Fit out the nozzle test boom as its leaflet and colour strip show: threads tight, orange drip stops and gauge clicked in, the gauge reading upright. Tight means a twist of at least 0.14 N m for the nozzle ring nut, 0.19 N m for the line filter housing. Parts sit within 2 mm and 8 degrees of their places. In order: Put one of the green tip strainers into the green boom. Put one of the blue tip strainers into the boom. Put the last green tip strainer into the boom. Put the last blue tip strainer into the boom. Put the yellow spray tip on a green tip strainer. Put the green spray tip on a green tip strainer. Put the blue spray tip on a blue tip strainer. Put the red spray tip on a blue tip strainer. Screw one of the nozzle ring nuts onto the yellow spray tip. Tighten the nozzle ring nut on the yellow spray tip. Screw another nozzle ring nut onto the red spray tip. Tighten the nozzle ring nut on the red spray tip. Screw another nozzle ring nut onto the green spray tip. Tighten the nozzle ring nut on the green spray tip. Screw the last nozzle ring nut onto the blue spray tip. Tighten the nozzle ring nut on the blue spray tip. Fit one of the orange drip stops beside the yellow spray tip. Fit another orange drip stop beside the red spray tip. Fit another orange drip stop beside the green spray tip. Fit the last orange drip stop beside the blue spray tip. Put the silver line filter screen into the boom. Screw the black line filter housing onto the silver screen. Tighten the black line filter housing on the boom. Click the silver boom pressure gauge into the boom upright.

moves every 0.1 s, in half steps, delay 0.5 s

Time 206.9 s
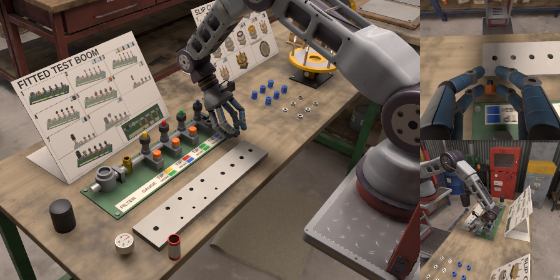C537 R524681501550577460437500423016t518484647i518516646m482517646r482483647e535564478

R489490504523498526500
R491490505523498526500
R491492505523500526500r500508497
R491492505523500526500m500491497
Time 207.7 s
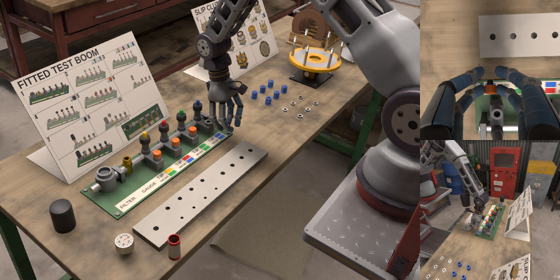C537 R519678503518598488437502422016t518484647i518516646m482517647r482483647e544539469

R491494505524500524500
R491496505526500521500
R489496504526500523500m500490497
R489498504526500523500
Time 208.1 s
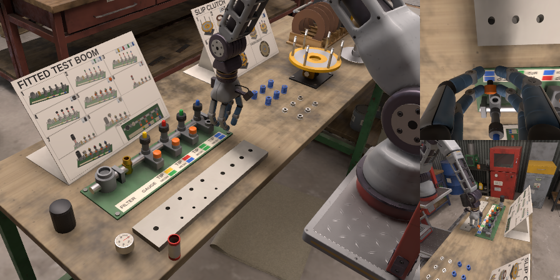C537 R515677505496600507437503422016t518484647i518516646m482517647r482483646e548532465

R490500503524500522500m500489497
R491500505522500524500
R491498505519498528500m500489496r500510497
R489500505515496529500
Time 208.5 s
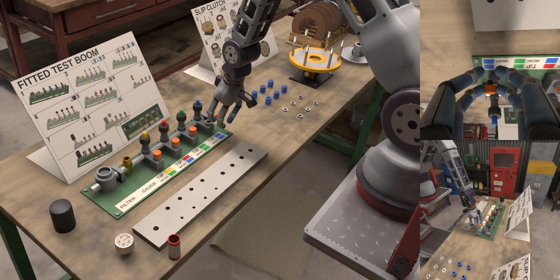C537 R513675506481595523436505423016t518484647i518516646m482517647r482483647e550529463

R489504505513496529500
R491508505512498526500r500511497
R495510504508498520500
R496512501505498515500
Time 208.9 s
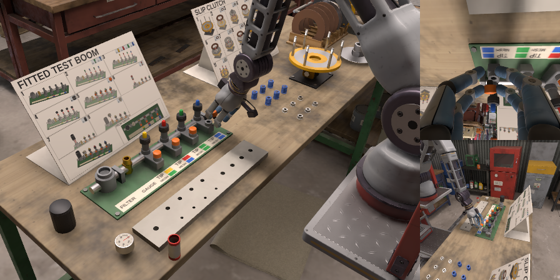C537 R510675507464585538435507424016t518484647i518516646m482517647r482483647e549531464

R498508501
Rr500512496
hold
hold
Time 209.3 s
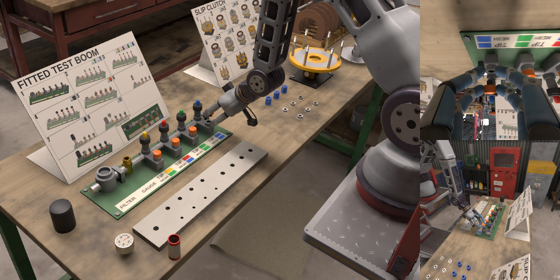C537 R508675509448573545436502423016t518484647i518516646m482516647r482483647e549537470

R499510498
R499520496m500489495
R499520496r500513495
R499512498
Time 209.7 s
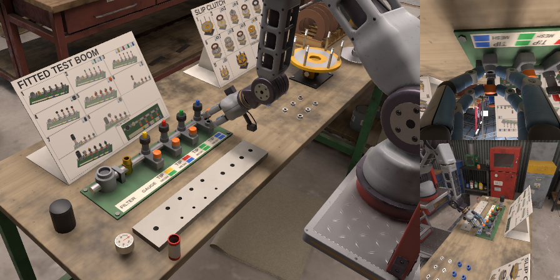C537 R507677509444570545437500422016t518484647i518516646m482516647r482483647e549539472

R500512500
R500512500
R500510500
R500508500r500513495
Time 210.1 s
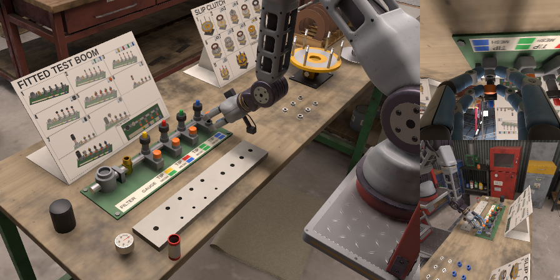C537 R507680508444570545437500422016t518484647i518516646m482516646r482483647e547542473

Rm500488496
R500502500
hold
hold
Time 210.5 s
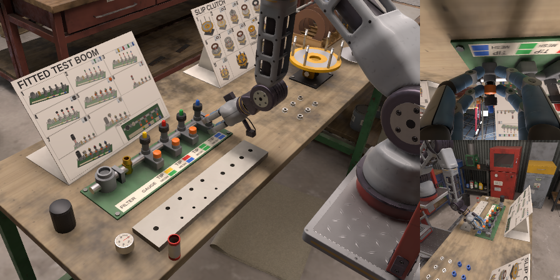C537 R507682508444570545437500422016t518484647i518516646m482517646r482483647e546544474

Rr500513495
Rt500498500i500502500m500490496r500511495
Rt500494500i500506500m500494497r500507495
Rt500491500i500509500m500498497r500502496
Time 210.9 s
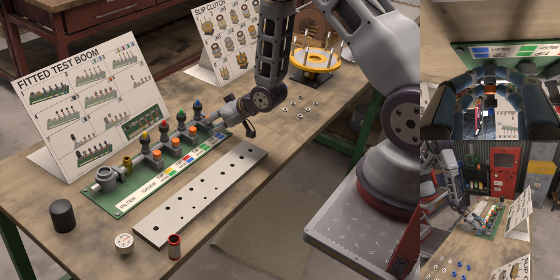C537 R507683508444570545437500422016t518484647i518516646m482517646r482483647e546545475

Rm500500498r500501497
Rm500501498r500500498
Rm500502499r500499499
Rm500503500r500497500
Rm500504501r500496501
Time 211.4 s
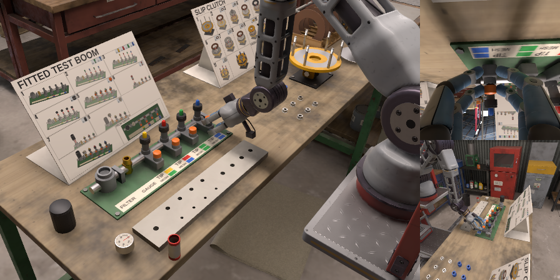C537 R507683508444570545437500422026t518479647i518521646m482517646r482483645e546545475

Rm500505502r500495503
Rm500504502r500495503
R500496500
R500478500499504503500
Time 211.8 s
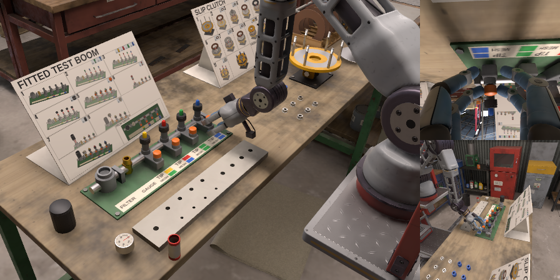C537 R507683508444570545437500422034t518475647i518525646m482520644r482481643e546545475

R500460500493510504500
R500452500478524511500
R500454500466540517500t500501500i500499500m500499500r500501500
R501466502458554521500t500504499i500495499m500495499r500506499
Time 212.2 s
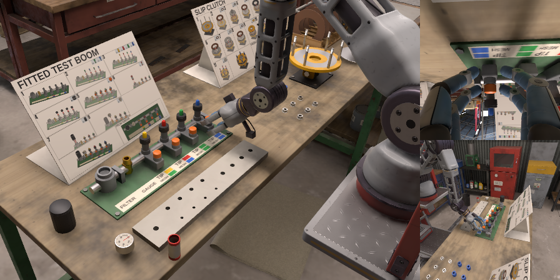C537 R507682508444570545437500422034t518475647i518525646m482524646r482476646e546545474

R499480503455560523500t500501500i500499500m500499500r500501500
R499490503453564523500
R501492502453566523500
R501494502455566523500
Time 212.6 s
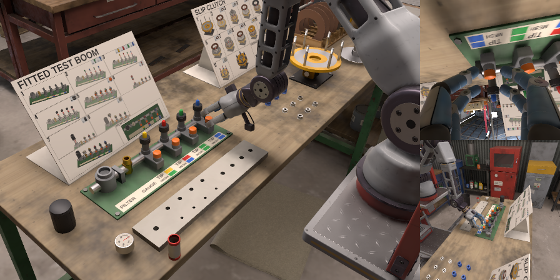C537 R507673508447572545425484436034t518475647i518525647m482525646r482475647e550535469

R499494503457568522500
R499494503458570521500
R501494502460570519500
R499494503462572518500
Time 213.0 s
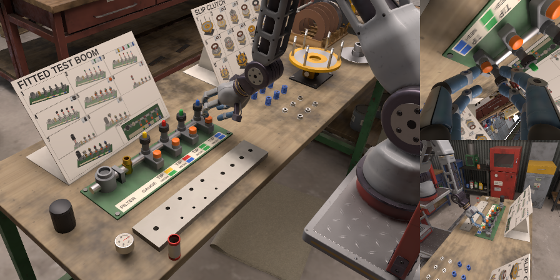C537 R507670509454578542412455486031t518476647i518523646m482523646r482477647e551530464

R499494503464572518500
R499494503466574517500
R501494502469570514500
R499494503473548502500
